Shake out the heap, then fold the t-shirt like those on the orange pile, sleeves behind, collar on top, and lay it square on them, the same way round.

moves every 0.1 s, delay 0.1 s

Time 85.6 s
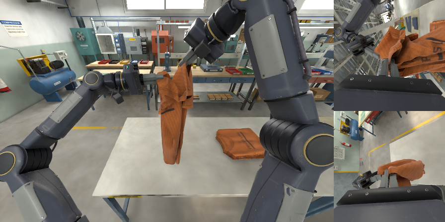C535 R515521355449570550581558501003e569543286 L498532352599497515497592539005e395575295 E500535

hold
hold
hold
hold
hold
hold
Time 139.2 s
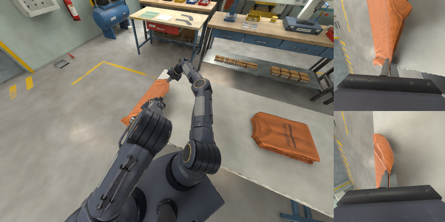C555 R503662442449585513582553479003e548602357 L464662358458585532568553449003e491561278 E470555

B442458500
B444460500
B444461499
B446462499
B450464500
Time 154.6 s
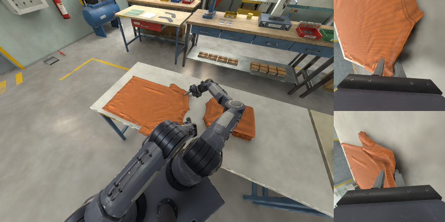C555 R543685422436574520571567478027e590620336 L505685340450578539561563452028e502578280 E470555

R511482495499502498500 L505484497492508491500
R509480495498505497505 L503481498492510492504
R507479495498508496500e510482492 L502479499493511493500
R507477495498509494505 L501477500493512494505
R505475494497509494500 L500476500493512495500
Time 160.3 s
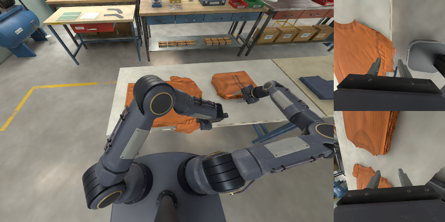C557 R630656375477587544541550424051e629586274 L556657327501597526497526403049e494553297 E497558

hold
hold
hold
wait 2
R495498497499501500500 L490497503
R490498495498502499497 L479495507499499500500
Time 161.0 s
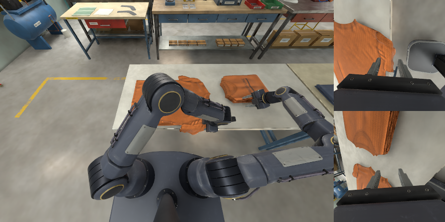C558 R638656368479587545537550422051e631585268 L561657324502597526492526404049e498553298 E500558

R485498494497503498500 L468493512497499500500
R482498492496505499500 L460492515496499500500
R481497491495505499500 L457492515497498500500
R480498490495505498500 L456493515497498500497
R480498490495505498500 L455494514497498500497
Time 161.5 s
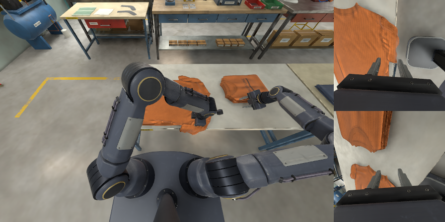C558 R630656365484590541532544416048e629577267 L544653331502598522494522403049e484547302 E500558

R479498490495505499500 L455495513496498501500
R478499489495505499500 L454496513496498501500
R478499489495505498497 L454497512497498500500
R479499489495505498500 L454497509497498500500
R478499488495505499500 L454498507496499500500
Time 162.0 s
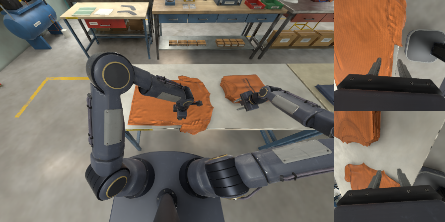C558 R619655359491594533525534409045e623566269 L519651339501599515498515401046e464542306 E500558

R477499487495505499500 L453499506496499501500
R477499488495505499500 L453499504497498501500
R476500488495505499500e491490506 L453500502498498500500
R475501487494504499500e492492507 L452501502498499500500
R475501486494503499500e492492508 L452503501498500500500
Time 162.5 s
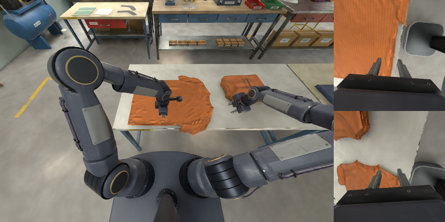C558 R609656354495597526517526405045e618558272 L496651342500600509500509400046e446540304 E500558

R476502486495503499500 L454504501498500500500
R475504486495504500500 L453506500498500501500
R475505486494504500500 L453508500498500501500
R475506486494503500500 L453509500498500500500
R475506485495503499500 L454510500
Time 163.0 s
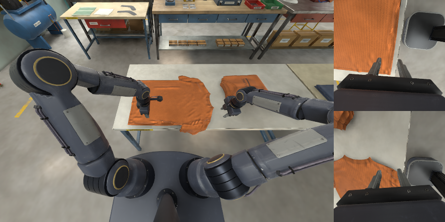C558 R595658347498599516510516402045e613554276 L471654343500600505501505400046e431539300 E500558

R475507484495503499500 L453512500499500500500
R475507485495504500500 L454512500498500500500
R475508485495504500500 L455513499
R476508485495503500500 L456513499499500501500
R480506487496502500500 L465511499499500501500
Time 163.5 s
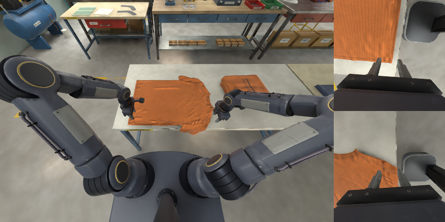C558 R581662338500600505503505400045e610553283 L443661343501600502500502400046e419542297 E500558

R486505490497502500500e499505509 L475508499499500500500
R493502495498501500500e501505505 L488504499
L496500499
hold
L500499499
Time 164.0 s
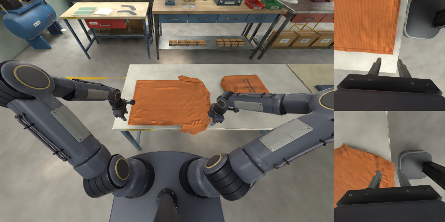C558 R574664334500600500500500400045e609554286 L431665343500600500500500400046e414545297 E500558

hold
hold
R500500499
hold
R500500499
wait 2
R503500493503502502500 L500501499500500500497
R506500485506504504500 L501503500500500500495
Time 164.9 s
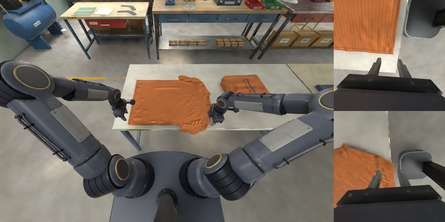C558 R574665334500600500500500400045e609554286 L431665343500600500500500400046e414545297 E500558

R509501477510505506500 L501505499
R511502472512507508500 L501507499
R511503471513508510500 L501508499
R510505473514507510503 L500508500500500500496
R508507475513507509500 L500507501
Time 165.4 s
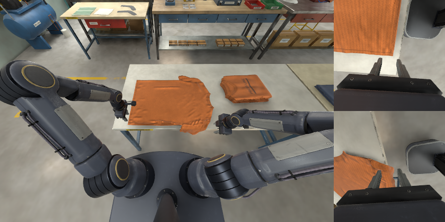C558 R579666322488597519488518402045e609547269 L432668343500600500500500400041e415546300 E500558

R507507477513508509504 L500508500
R506507482513508510500 L500507500
R505508485514508510505 L501507499500500500496
R504509490514508509500e520524473 L501507499
R502508494512507509500e519526477 L500507500
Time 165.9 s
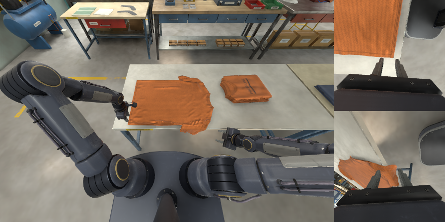C558 R583671311475584548467540414050e615552251 L432673344500600500500500400033e415549303 E500558

R499508497508505510500e518528476 L499506500
R499508499504503510500e513523485 L500505499
R498508500502502511500e509514503 L500505499
R497511500501501514500e510512518 L499505500
R495515500501500516500e512518523 L499506499
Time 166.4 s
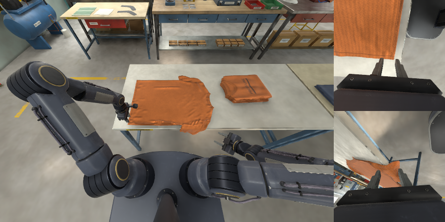C558 R583676311464572559453541422050e624564244 L432676344500600500500500400033e415551306 E500558

R494519499501500518500 L500507499
R494520499501500518500 L500506499
R493522500501500517500 L500506499
R492524501501500517500 L500507499
R491526501501500518500 L499507499
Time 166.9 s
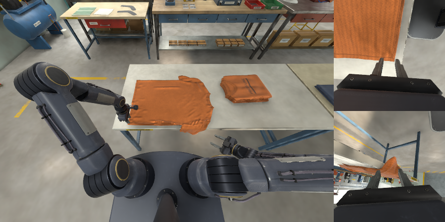C558 R579687311442555561442524422050e631579254 L432680344500600500500500400033e415553308 E500558

R491527502501500518500 L499506500
R490529503501501518500 L499506500
R489529503501501517500 L500506499
R489525502501500514500 L500505499
R492518502500500510500 L500503499
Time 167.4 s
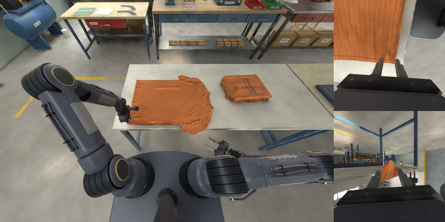C558 R575701312429533562436506423050e636607261 L432683344500600500500500400033e415556311 E500558

R496509501 L499501499
R498502500500500501500 L499500499
hold
R500500499
R499500499
R496500502501502501500
